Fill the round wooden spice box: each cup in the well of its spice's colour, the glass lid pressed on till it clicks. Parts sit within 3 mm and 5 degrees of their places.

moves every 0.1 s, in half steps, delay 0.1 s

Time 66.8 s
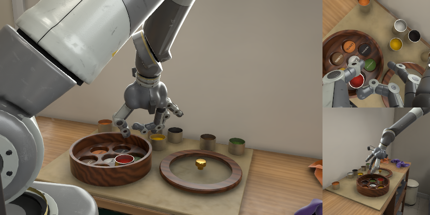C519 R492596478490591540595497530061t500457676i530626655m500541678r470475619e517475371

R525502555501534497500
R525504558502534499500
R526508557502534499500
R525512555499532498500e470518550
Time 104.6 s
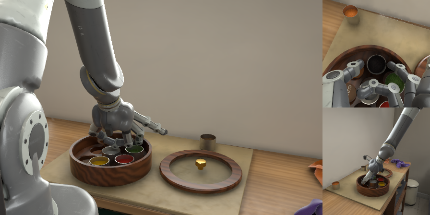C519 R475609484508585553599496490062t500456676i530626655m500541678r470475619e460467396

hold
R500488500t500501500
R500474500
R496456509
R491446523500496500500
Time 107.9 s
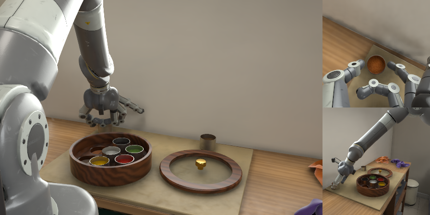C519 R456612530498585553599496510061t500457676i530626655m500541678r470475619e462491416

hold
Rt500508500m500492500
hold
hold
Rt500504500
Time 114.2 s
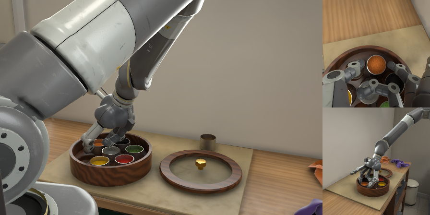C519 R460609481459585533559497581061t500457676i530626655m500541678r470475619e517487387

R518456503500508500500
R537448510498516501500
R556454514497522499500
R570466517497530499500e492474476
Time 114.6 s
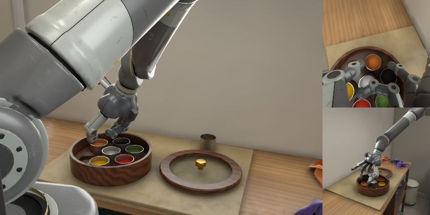C519 R465600482461585536564497577061t500457676i530626655m500541678r470475619e516482383

R571478519497534499500e490478485
R570486517494534499500
R567492517494532499500
R565496516496532498500
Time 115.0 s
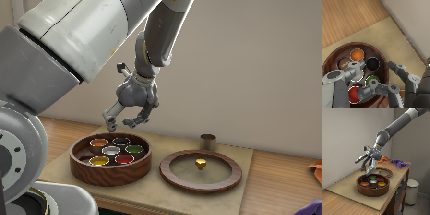C519 R481595486471586541581499559061t500457676i530626655m500541678r470475619e513476379

R566498518498534497500
R565498516498534497500
R562500515496534498500
R562502515496534498500
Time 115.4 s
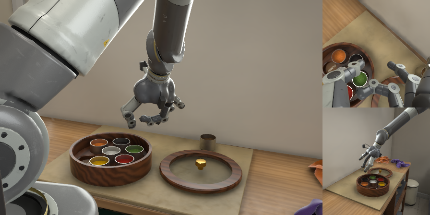C519 R496594490483588545593499537061t500457676i530626655m500541678r470475619e508473381

R561504518496534498500
R563504517496534498500
R563506517498534497500
R563508517498534497500
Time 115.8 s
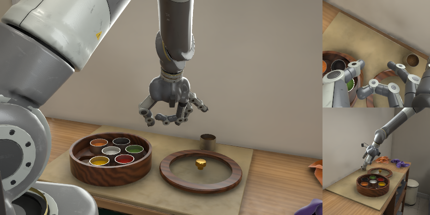C519 R510595494495589545599500511061t500457676i530626655m500541678r470475619e502473386

R566510518496534498500
R568510518496534498500e485520533
R571512519496532498500
R571512519496530498500
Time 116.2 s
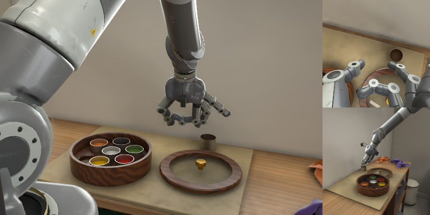C519 R525597498507590542599499485061t500457676i530626655m500541678r470475619e498476392

R561512518498526497500
R552510515498522497500
R534508509499514498500
R520504506499506498500
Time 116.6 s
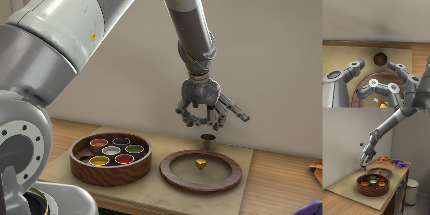C519 R539600502516591537594498465061t500457676i530626655m500541678r470475619e497482399

R510504501
R503500501
hold
hold
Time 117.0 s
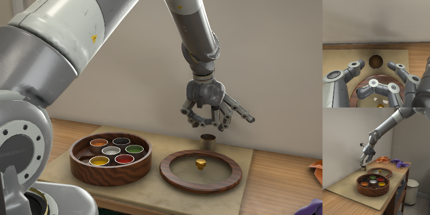C519 R542600502518591536593497462061t500457676i530626655m500541678r470475619e497484401

R498510501502502499500
R501522502
R501532502500500500500
R501536502
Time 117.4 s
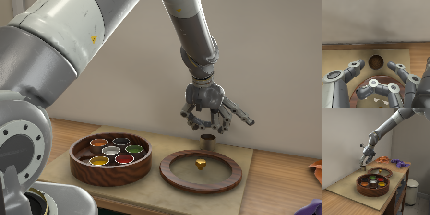C519 R542604503519591537592497462061t500457676i530626655m500541678r470475619e497485402

R500534500
R500528500
R500520500
R500512500
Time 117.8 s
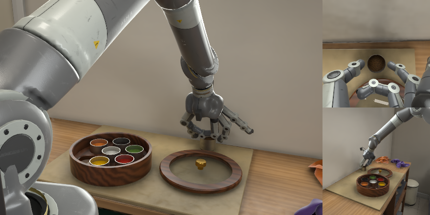C519 R542611503518591536592497462061t500457676i530626655m500541678r470475619e498489404

hold
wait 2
Rt500508500m500492500
hold
hold
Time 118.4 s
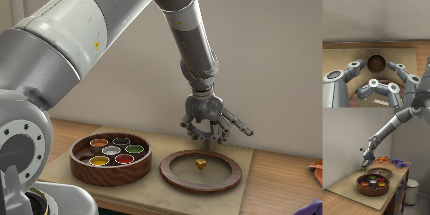C519 R542612503518591537592497462059t500458676i530626655m500540678r470475619e498490405

hold
Rt500504500m500496500
Rt500505500m500494500
Rt500507500m500493500
Rt500508499m500492499
Rm500491498
Rt500508498m500489497
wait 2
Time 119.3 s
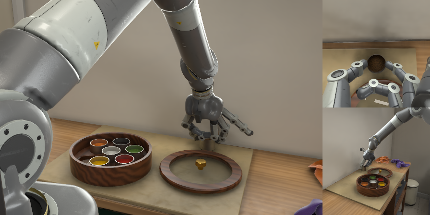C519 R542612503518591537592497462045t500465677i530626655m500534679r470475619e498490405

R497488499
R491472496
R469458489500506500500
R447452479500514500500
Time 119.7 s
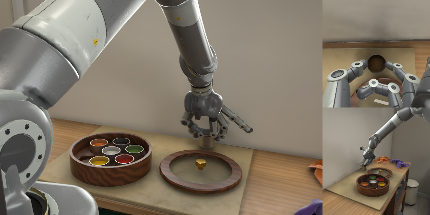C519 R541608502519591537592497461045t500465676i530626655m500534679r470475619e497488404

R424454470500520500500
R411458464499524498500
R406466463497528499500e397450490
R401472463498532501500e397460487
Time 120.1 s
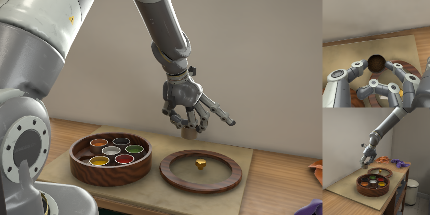C519 R524598495524591534585497447045t500465676i530626655m500534679r470475619e480475401

R404476461497532499500e396470485
R404480461497532499500
R403482462499532498500
R401486463499534498500
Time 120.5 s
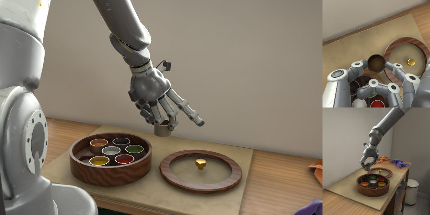C519 R503593486531591527569497428045t500465676i530626655m500534679r470475619e458467397

R398488462497534499500
R400492461497534499500
R402496460499532498500
R400498461499530498500
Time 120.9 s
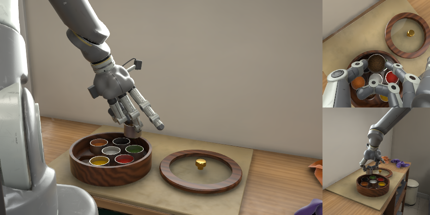C519 R481591478537591518549497413045t500465676i530626655m500534679r470475619e439465392

R403504462497530499500
R408510463497528499500e418520483
R424516470498520501500e411528483
R438518477500514500500e425530486
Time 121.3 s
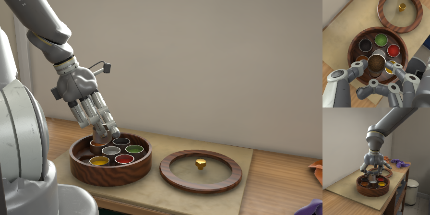C519 R460592469540591510530497405045t500465676i530626655m500534679r470475619e422467387

R463516486499510498500e451524493
R480512491497506499500e470518498
R491506496
R497502499
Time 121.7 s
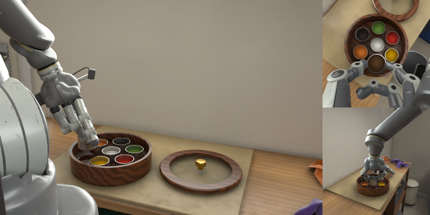C519 R452596466541591506523496403045t500465676i530626655m500534679r470475619e410472385

hold
hold
R500508500
R500518500e484514505
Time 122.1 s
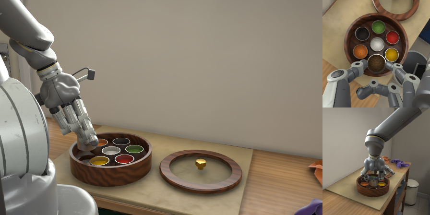C519 R452596466541591506523496403045t500465676i530626655m500534679r470475619e410473385

R500526500e475522506
R500530500e474526507
R500528500e476524508
R502526499e483520506
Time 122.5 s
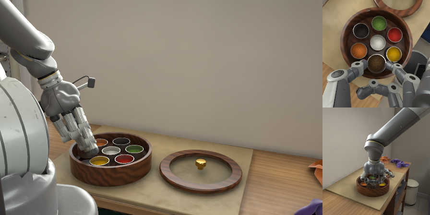C519 R452602466541591506523496403045t500465676i530626655m500534679r470475619e405477386

R500522500e484518505
R500518500e486516504
R500516500e488514503
R500512500e488514500
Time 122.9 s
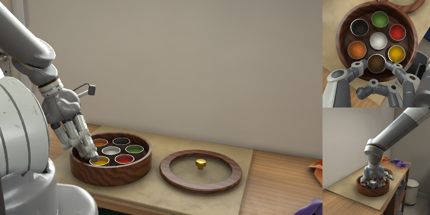C519 R452607466541591506523496403045t500465676i530626655m500534679r470475619e402482388

R500508500
R500506500
hold
hold
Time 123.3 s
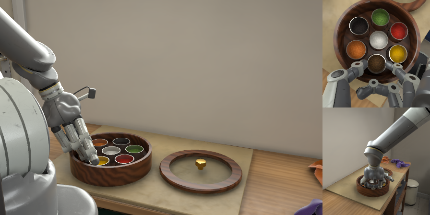C519 R452609466541591506523496403045t500466676i530626655m500534679r470475619e400484389

Rt500490500m500505500
Rt500483499m500509500
Rt500480499m500512500
Rt500489499m500507500
Rt500501500m500499500
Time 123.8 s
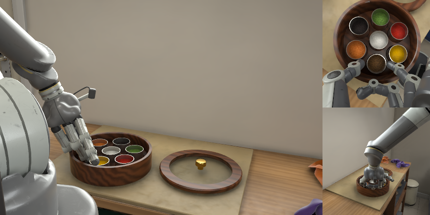C519 R453609466541591506523496403063t500454676i530626655m500541679r470475619e400484389

Rt500509501m500494500
Rt500510501m500491500
R500502500500500500500t500508500m500496500
Rt500505500m500500499
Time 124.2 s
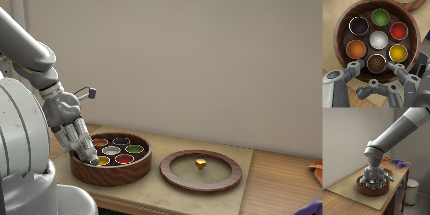C519 R452609466540591506523496403057t500457676i530626655m500538679r470475619e400484389

hold
Rm500502500
hold
R500496500m500501500
R500486500
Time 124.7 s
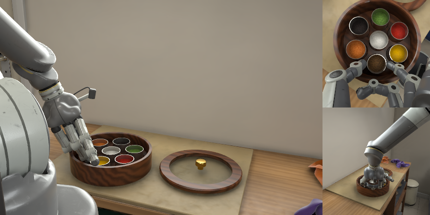C519 R452609466540591506523496403053t500462676i530626655m500538678r470475619e400484389

R502472499
R512454497
R529444498500496500500
R560452498502488499500
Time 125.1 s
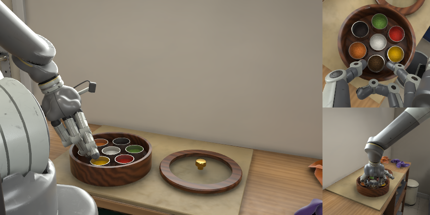C519 R453603466540591506523497403053t500462676i530626655m500538678r470475619e401480386

R588466497501482497500
R600478494501476497500
R602486493501472497500
R603490492501472497500
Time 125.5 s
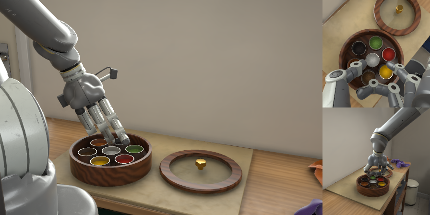C519 R471594466540591513536497407053t500462676i530626655m500539678r470475619e412472385

R604494493501472497500
R603496494502470496500
R602496493502470496500
R597498493503472498500e590476505
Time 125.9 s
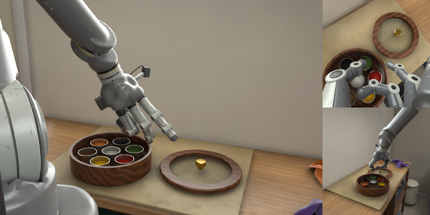C519 R494593464538590522557496418053t500462676i530626655m500539678r470475619e429464387

R593500493503474498500e588482504
R586500493501476497500e584488502
R579500495502480499500e582492498
R573502496502482499500e581494497
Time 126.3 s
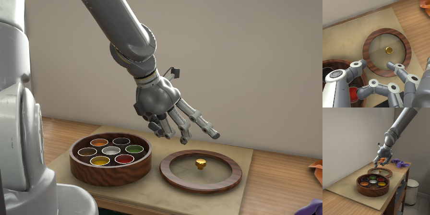C519 R515593463535589530572495431053t500462676i530626655m500539678r470475619e448461388

R566504496502484499500e578496493
R554506496502488499500e567498491
R536504496e549500491
R519502500500496500500e529500494
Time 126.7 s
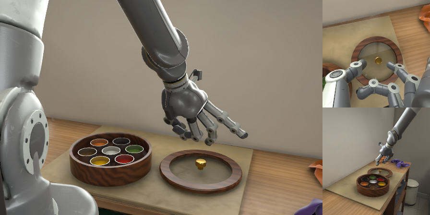C519 R529594462532588535580495440053t500462676i530626655m500539678r470475619e464460387

R507500500e512500497
Re503500498
hold
hold
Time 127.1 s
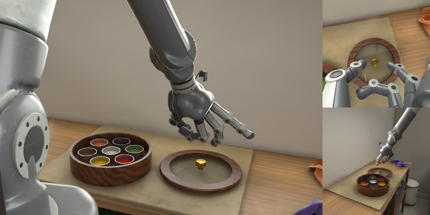C519 R532594462531588535581495442053t500462676i530626655m500539678r470475619e468460386

Rt500499500m500501500r500501503
Rt500489504m500510503r500507526
Rt500470505i500499501m500528504r500555559
Rt500457503m500538502r500621550
Rt500455497m500538498r500632519
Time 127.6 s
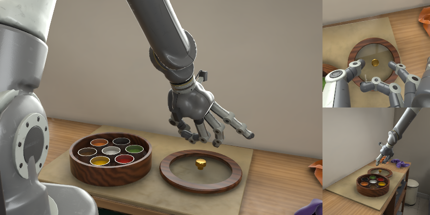C519 R532594462531588535581495441072t500453679i530626655m500548681r470482646e468460386

Rt500468495i500499501m500528496r500599488
hold
Rt500491497r500516489
Rt500496498r500512491
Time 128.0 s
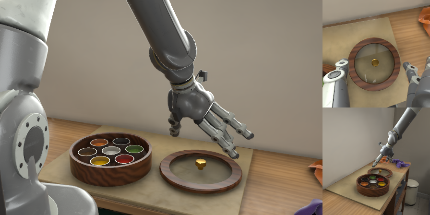C519 R532594462531588535581495441152t500411678i530625656m500588679r470613666e468460386

Rt500504499m500495500
R501502502t500512499m500489499
R503508501m500489499
R503512501t500510499m500490499
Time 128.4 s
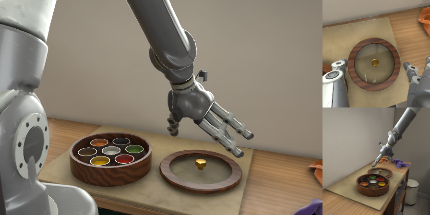C519 R532594462531588535581495441148t500413677i530625657m500584679r470624658e468460386

R501516502t500508500m500489500
R501522502t500507500m500488500
R503526501t500507500m500488500
R501530502t500507500m500488500
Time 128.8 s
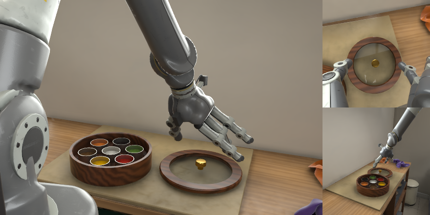C519 R532598463531588535581495441123t500424676i530625657m500570678r470624657e470462389

R500532500t500507500m500488500
R500532500t500507499m500488500
R499530498t500508499m500488500
R499526498t500509500m500488500
